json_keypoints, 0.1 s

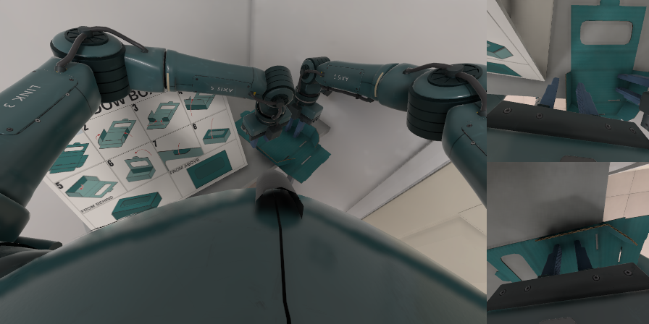R 576 -98 815, -11 9 -99, -65 -76 0, 26. L 475 6 872, 15 10 -98, 60 -80 1, 34. Base. Head 7 57. Camera 96 9 1332, 54 7 -84, 12 -99 0
{"right": {"points": [588.7, -108.8, 933.6, 590.5, -80.8, 814.7, 561.0, -115.7, 814.8]}, "left": {"points": [456.2, -6.6, 990.0, 490.7, -16.0, 872.3, 458.3, 27.6, 871.8]}, "base": [0.0, 0.0, 0.000], "head": [0.122, 0.995]}

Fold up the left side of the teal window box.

{"right": {"points": [587.7, -108.6, 922.5, 588.7, -80.1, 803.7, 559.0, -115.3, 803.9]}, "left": {"points": [458.2, -7.0, 981.8, 492.5, -16.4, 864.0, 460.1, 27.3, 863.6]}}
